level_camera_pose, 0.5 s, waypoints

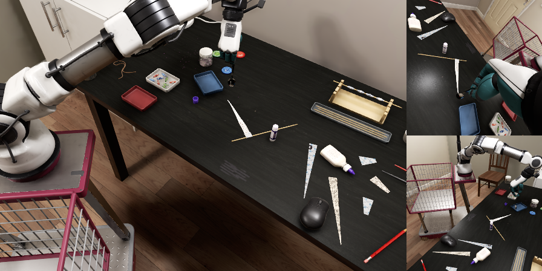R 97 701 906, 5 98 20, -23 20 -95, 0, tips 16 39 123, 16 54 125, 7 44 66, -10 41 59. Camera 882, 0 77 64, 100 0 0
R524675476505598520477520405000t500500500i500500500m500500500r500500500

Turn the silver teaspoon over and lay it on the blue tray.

R516676479500600502510502401000t500502499i500498499
